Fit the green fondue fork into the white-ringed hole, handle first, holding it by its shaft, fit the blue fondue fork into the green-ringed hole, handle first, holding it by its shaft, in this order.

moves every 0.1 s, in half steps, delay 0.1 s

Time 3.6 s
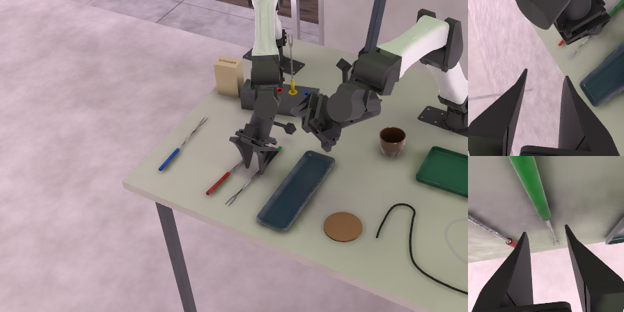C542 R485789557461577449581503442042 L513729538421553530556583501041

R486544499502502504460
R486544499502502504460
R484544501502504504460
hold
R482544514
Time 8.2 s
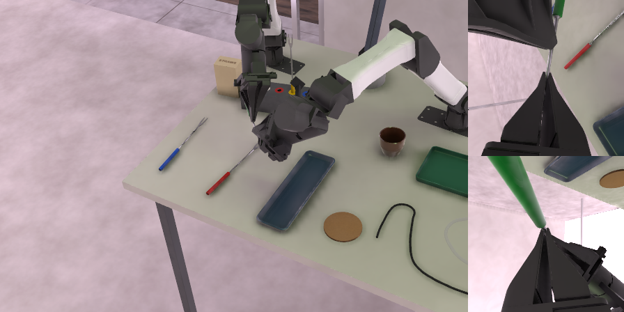C542 R488745556498564423596523516002 L488745549420550532554584503003

R502466504494496501530
hold
hold
hold
R501460508496498499500
R500452510497504498500
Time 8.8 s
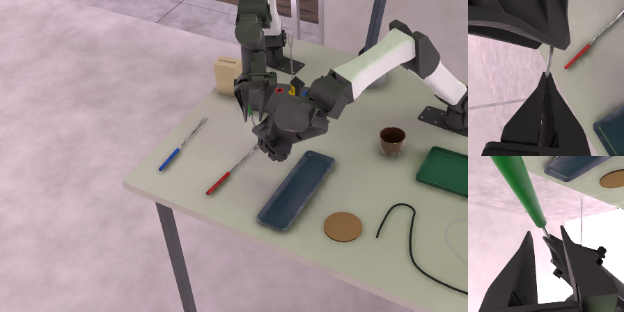C542 R488745556498564423596523516032 L488745549420550532554584503003

R480450517498510496500 L488504503492502504500
R448460526499516494500 L499498514486502505500
R415490534503520492500 L509496534474504505500
R389524540506522492500 L518500556459504505500
R382546542509522492500 L527490575447506508500
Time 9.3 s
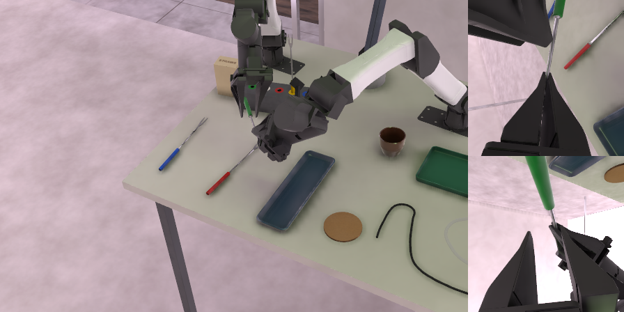C542 R484742557495564423597522512032 L488746550420551532555584502003

R388568541510520490500 L524470582435506514500
R393578538508518489500 L520458577429506519500
R389574530504518491500 L516462569426504520500
R379568525500522490500 L520468557425504517500
R370566521498526489500 L530470550427504511500
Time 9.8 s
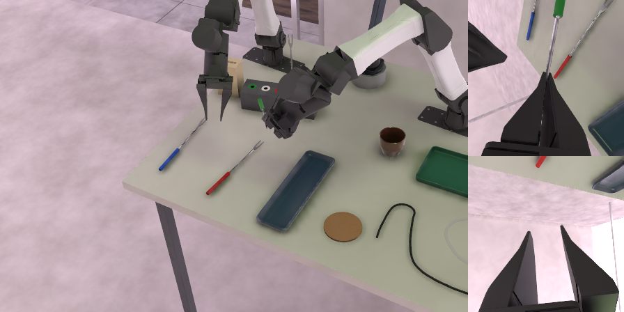C542 R461751565486569429598517497032 L494749567423560522555580477003

R368568527501532486500 L538450543430504511500
R371570539503534480500 L543414536432504515500
R374568546505536476500 L535400543433504513500
R372560542502538477500 L525420563435502504500
R369552535501536478500 L514450585436500492500
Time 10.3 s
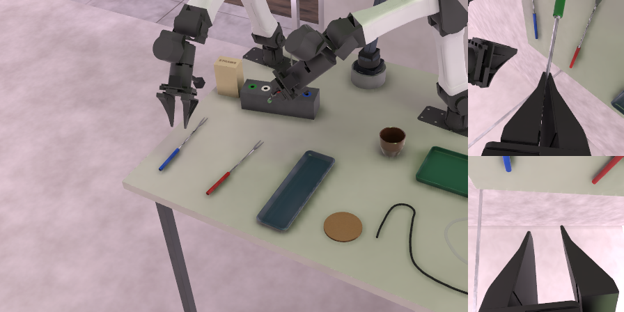C542 R437762574477572435597511477032 L499741579420559504548570447003

R373548531501534478500 L502472598436496485500
R393546528503530480500 L496474599436492485500
R419546525504522481500 L491472593435488487500
R455540521506516482500 L489484586433484486500
L490496584431482482500
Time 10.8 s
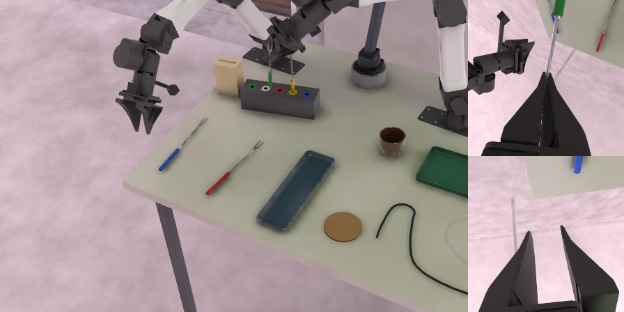C542 R412768580468574440590504457032 L498730602419558489545549425003

R499522504 L495504581430484481500
L498506573430484481500
L502520561433486483500
L502540544437488484500
L506554522447488484500
